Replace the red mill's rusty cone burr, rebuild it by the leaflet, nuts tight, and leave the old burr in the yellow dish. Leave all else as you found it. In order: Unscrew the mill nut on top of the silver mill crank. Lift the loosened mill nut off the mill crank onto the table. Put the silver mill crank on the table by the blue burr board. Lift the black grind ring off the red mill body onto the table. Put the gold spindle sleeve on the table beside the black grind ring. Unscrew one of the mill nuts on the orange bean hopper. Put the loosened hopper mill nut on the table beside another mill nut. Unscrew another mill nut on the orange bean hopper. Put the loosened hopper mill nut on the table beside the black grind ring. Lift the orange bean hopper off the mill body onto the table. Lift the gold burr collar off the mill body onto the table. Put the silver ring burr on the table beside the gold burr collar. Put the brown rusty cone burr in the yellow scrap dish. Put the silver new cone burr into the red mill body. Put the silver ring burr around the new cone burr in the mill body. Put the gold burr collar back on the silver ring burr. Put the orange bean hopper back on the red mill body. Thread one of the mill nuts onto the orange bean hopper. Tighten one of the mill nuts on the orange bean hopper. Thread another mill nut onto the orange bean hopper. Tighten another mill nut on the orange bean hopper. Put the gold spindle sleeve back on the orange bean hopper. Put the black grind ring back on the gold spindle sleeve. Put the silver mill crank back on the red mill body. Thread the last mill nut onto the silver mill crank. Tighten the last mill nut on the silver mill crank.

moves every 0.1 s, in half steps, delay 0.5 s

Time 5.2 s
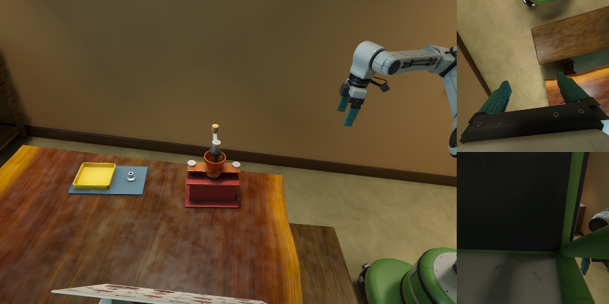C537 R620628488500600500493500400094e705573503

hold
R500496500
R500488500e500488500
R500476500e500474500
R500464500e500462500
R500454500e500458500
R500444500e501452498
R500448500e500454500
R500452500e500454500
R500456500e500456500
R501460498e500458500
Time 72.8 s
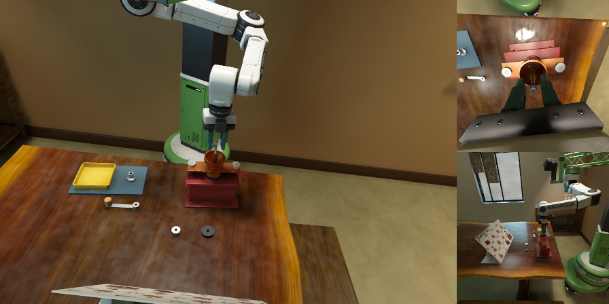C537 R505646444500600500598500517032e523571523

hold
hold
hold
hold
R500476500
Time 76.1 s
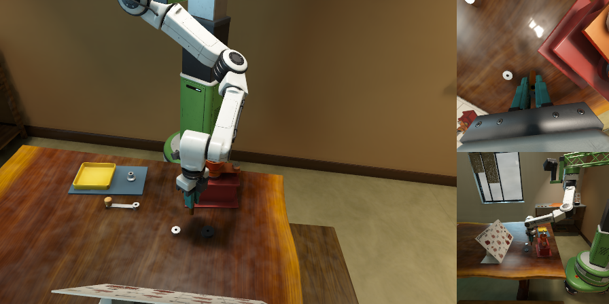C537 R490681414500600500558500581015e509595489

hold
hold
hold
hold
hold
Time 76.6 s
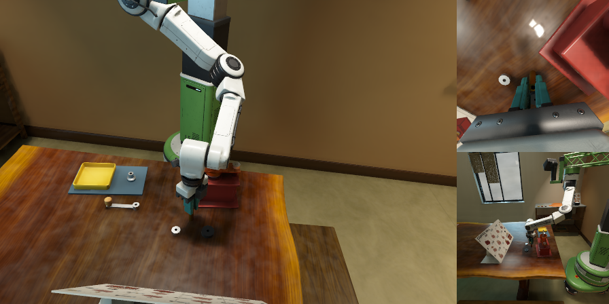C537 R489685414500600500558500581016e508596488

hold
R500474500
R499446502500506500503
R500432504500538500500
R498436508500574500504e528448504
R499442511500600500500e527444501
R498450515502612501500e523448504
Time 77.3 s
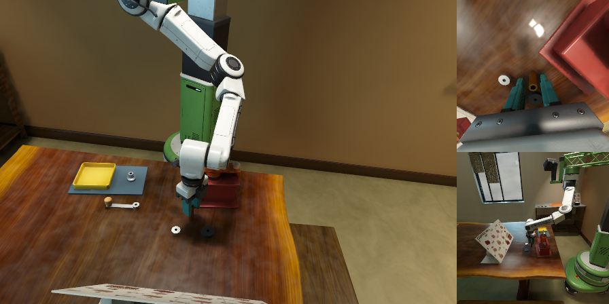C537 R490685414500600500558500581032e509596488

R498456520502618501500e521450507
R497456521500618500503e520450509
R497458526500618500500e520452514
R495462529502618501500e518454517
R495466534502618501500e515458518
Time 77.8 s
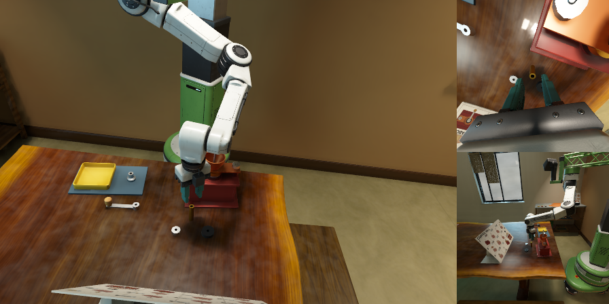C537 R489669415501600500593500538036e515583490

R494468535500618500503e515458522
R494470538500618500500e516454525
R496470539500618500500
R494472538500618500500
R495472541500618500500
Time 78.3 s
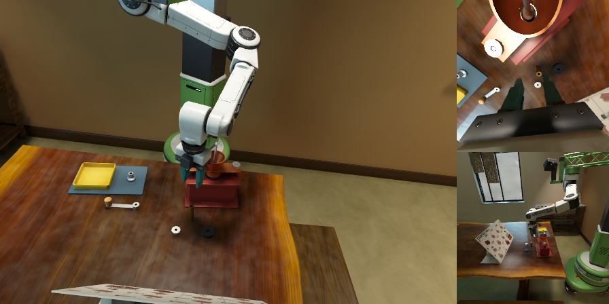C537 R489658422500600500578500437039e520571494

R495472541500618500500e508454523
R494474538500616500500
R494482538502608501500
R495494536502592501500
R497512526500560500500
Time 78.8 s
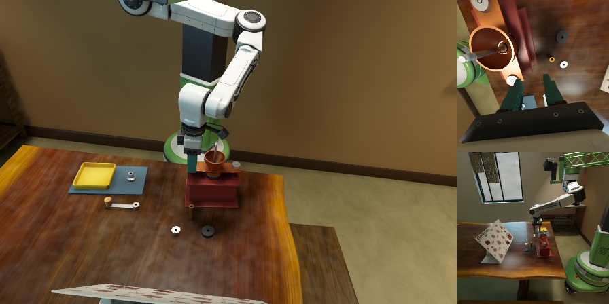C537 R487651432500600500482500402042e523560501

R498524512500530500500
R500520504500512500500
hold
hold
hold
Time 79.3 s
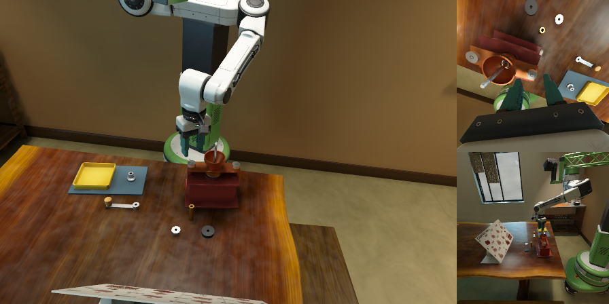C537 R486647442500600500410500456042e525553506

hold
R498520499500530500500e498502487
R498542499500560500500
R500554500500572500500
R499550502500568500479
R502536501500542500500
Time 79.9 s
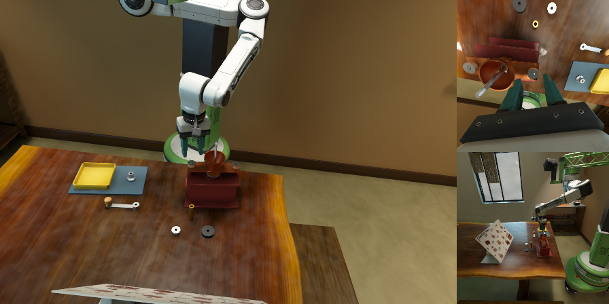C537 R486650443500600500407500463042e525555506

R500520500500516500500
R500508500
hold
hold
hold
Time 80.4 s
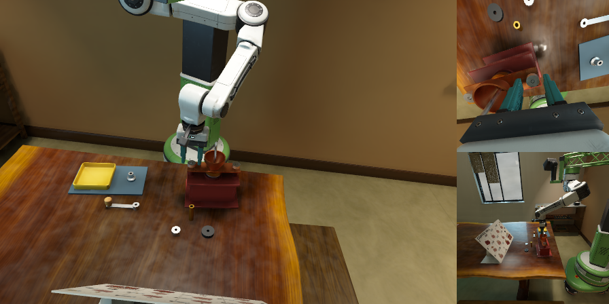C537 R486660443500600500401500513042e524559502

R500500500500500500494
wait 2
R500500500500454500500
R499500502500410500500
R499498502500390500500
R499498502500388500500
R499498502500388500500e497528517
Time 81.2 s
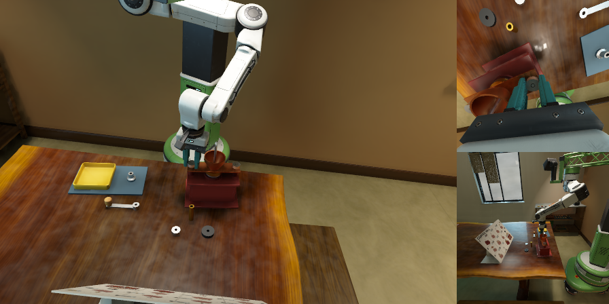C537 R486662443500600500401500516026e524559501

R499498502500388500500
R499498502500388500500
R499498502500388500500
R499498502500388500500
R500498500500388500500
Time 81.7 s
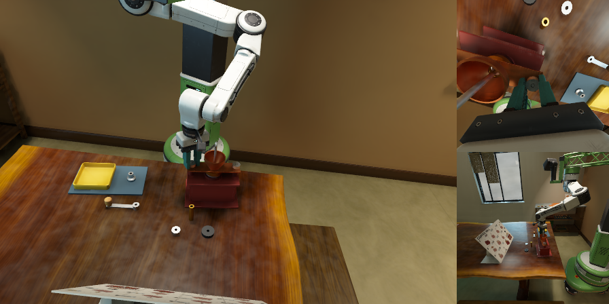C537 R486662443500600500427500431026e523567506

R500498500500388500500
R498498499500388500500e489538519
R498498499499388502500
R498498499499388502500
R500498500500388500500
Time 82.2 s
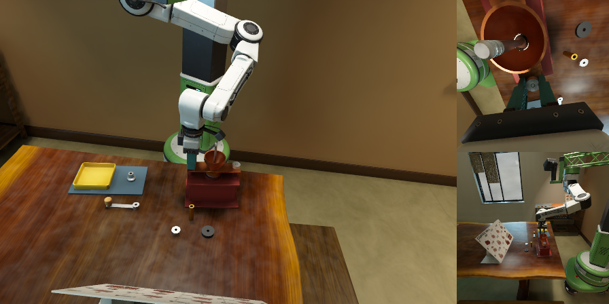C537 R486662443500600500520500402026e522576512

R500498500500388500500
R500498500500388500500e478546518
R500498500500388500500
R500498500500388500500
R500500500498388499500
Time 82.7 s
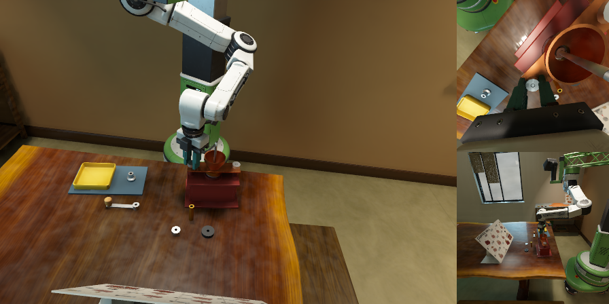C537 R486662443500600500594500465026e518588517

R500500500498388499500e467550513
R500500500500388500500
R500500500499388502500
R500500500499388502500e458548508
R500500500500388500500e475528504
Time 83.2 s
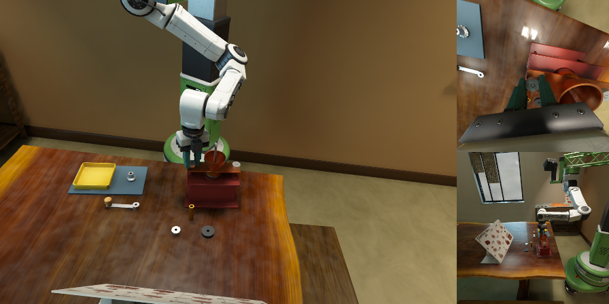C537 R486662443500600500579500561026e510601521

R500500500500394500514e495506501
R500500500500424500500e502500501
R500500500500458500500
R500500500500480500500
R500500500500498500500
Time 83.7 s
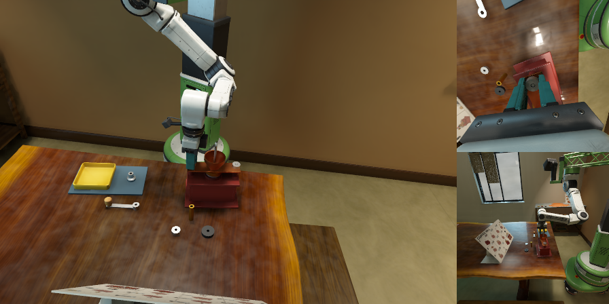C537 R486662443500600500490500600026e501612523

R499498502500542500500
R499498502500588500500e539454497
R500498500500612500500
R500500500500616500500
R498500499500614500500e541442489
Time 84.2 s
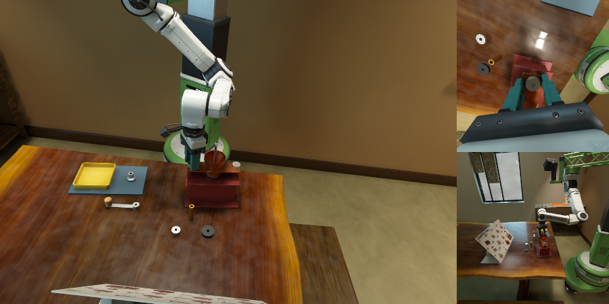C537 R486662443500600500453500589040e501613523

R500500500500614500500
R500498500500616500500
R500498500500616500500
R500500500500614500500
R500500500502614501500e524448482
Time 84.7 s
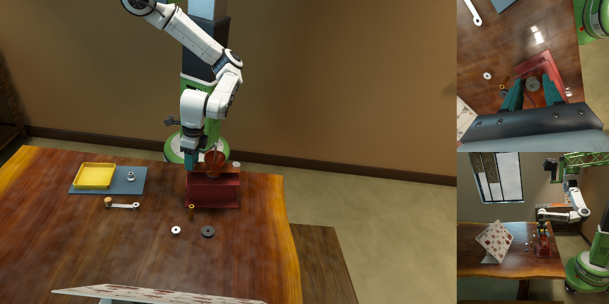C537 R486662443500600500542500591040e511600521

R499498502502616501500
R500498500500616500500
R500500500499614502500
R500500500500614500500e515454478
R500500500500616500500
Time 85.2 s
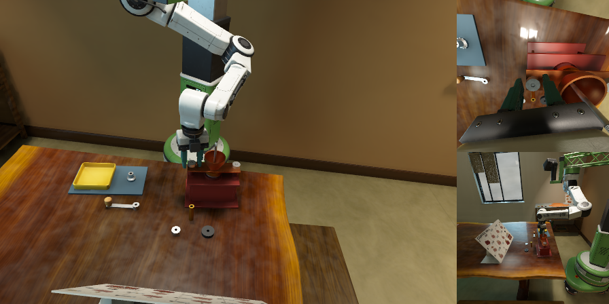C537 R486662443500600500600500509040e518587517

R500498500500616500500
R500498500500614500500
R500498500500614500500
R499500502500616500500
R500500500500616500500e504462477
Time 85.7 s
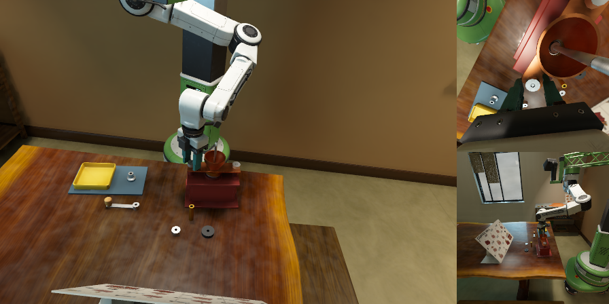C537 R486662443500600500558500418040e522575511

R500500500500616500500
R500498500500614500500
R500498500500614500500
R500500500500608500482
R500500500500576500500
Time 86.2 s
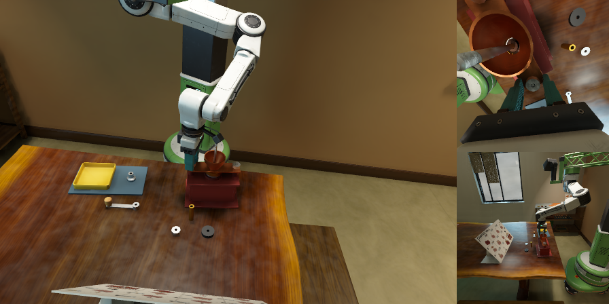C537 R486662443500600500459500409040e524565505

R499500502500538500500
hold
hold
R500498500500500500500
hold
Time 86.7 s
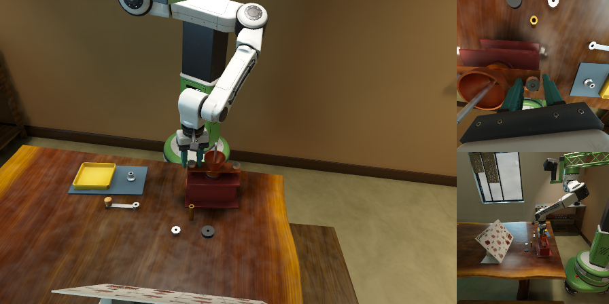C537 R486662443500600500402500479039e524558501

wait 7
R500496500500454500500
R500496500500408500500e500516512
R500496500500388500500
R500496500500388500500
R500496500499386502500
R500496500499386502500
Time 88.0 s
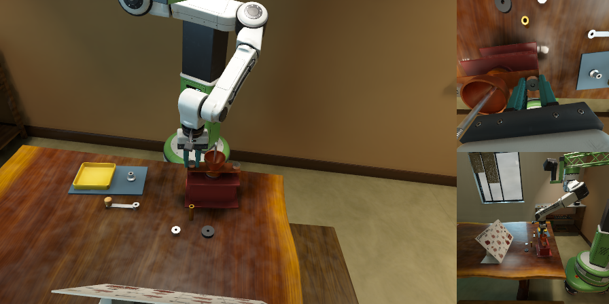C537 R486662443500600500404500473026e524559501

R500496500500386500500e496530519
R500498500500386500500
R500498500500386500500
R500498500500386500500e494534519
R500498500500386500500
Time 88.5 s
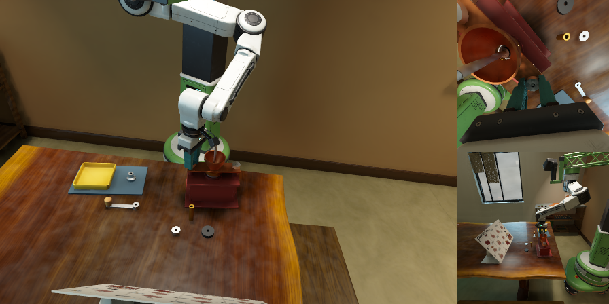C537 R486662443500600500473500404025e523567507

R500498500500386500500
R500498500500384500500
R500498500500386500500
R500498500500386500500e485540519
R500498500500386500500
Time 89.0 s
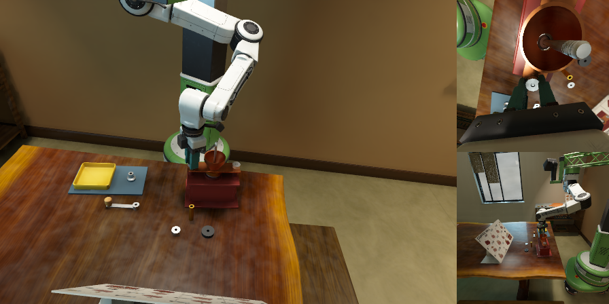C537 R486662443500600500569500427025e522576512

R500498500500386500500
R500498500500386500500
R500498500500386500500e476548518
R500498500500386500500
R500498500498386499500
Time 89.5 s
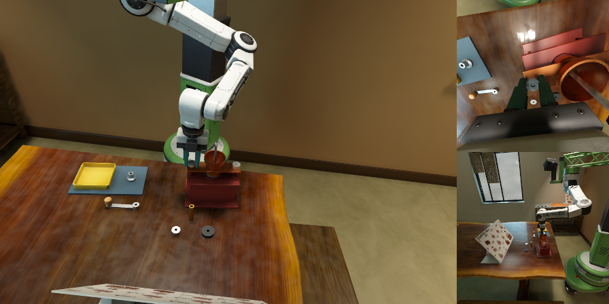C537 R486662443500600500598500522025e518587517

R500498500498386499500e466552515
R500498500498386499500
R500498500499392502515
R500498500499422502500
R500498500498458499500e486518504
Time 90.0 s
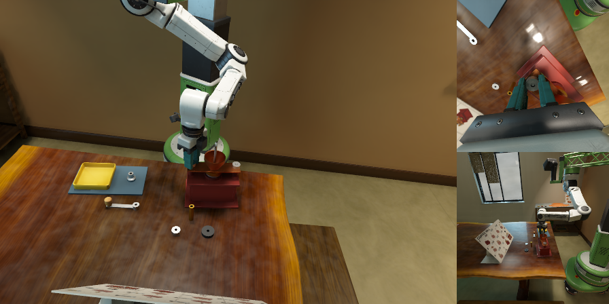C537 R486662443500600500531499595025e510601521

R500498500498480499500
R500498500500498500500
R499500502500542500500
R500500500500588500500
R500500500500612500500e544442491
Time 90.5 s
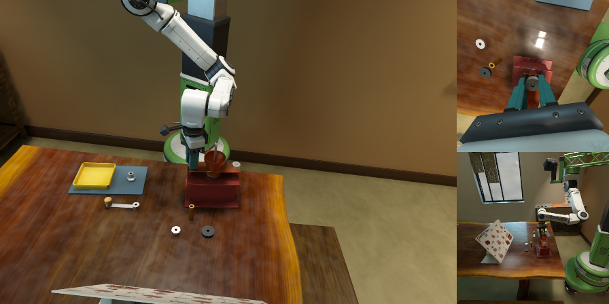C537 R486661443500600500456500590028e502612523

R498500499500616500500
R497500501500614500500
R500498500502614501500
R500498500502616501500e532442484
R500500500500616500500
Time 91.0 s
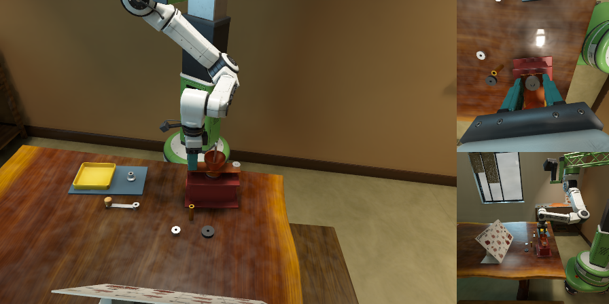C537 R486661443500600500502500600040e508605522

R500500500500614500500
R500500500500614500500
R500498500500616500500e521448480
R499498502502616501500
R500498500502614501500
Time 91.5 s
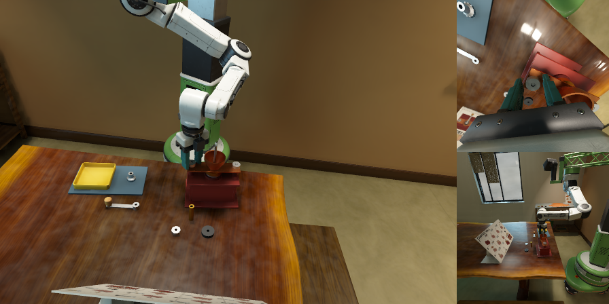C537 R486661443501600500588499548040e516590518

R500500500500614500500
R500500500499616502500
R500500500499616502500
R500498500500614500500e508456477
R500498500500616500500
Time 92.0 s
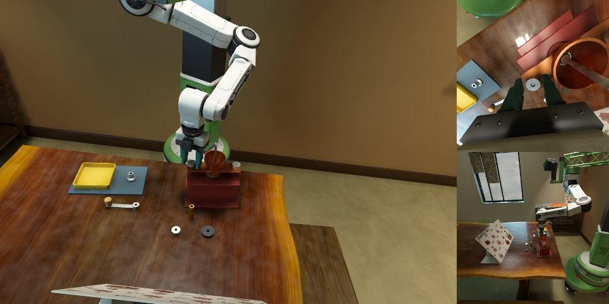C537 R486661443500600501586500449040e521578513

R500498500500616500500
R500500500500614500500
R500500500500614500500
R502500501500616500500
R500498500500616500500
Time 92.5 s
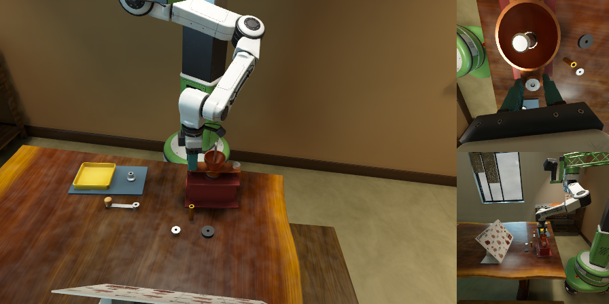C537 R486661442500600500499500400040e523567507

R499498502500608500482e500468479
R499498502500574500500
R500500500500538500500
hold
R500500500
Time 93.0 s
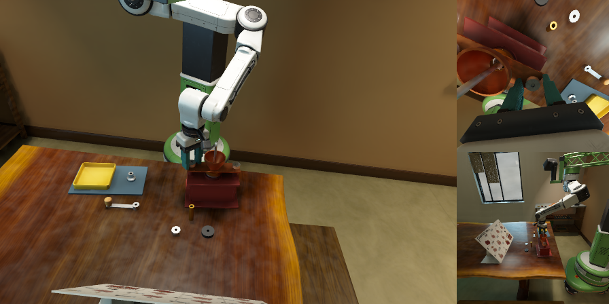C537 R486661443500600500413500450040e524560502

hold
hold
R500500500500500500495
hold
hold
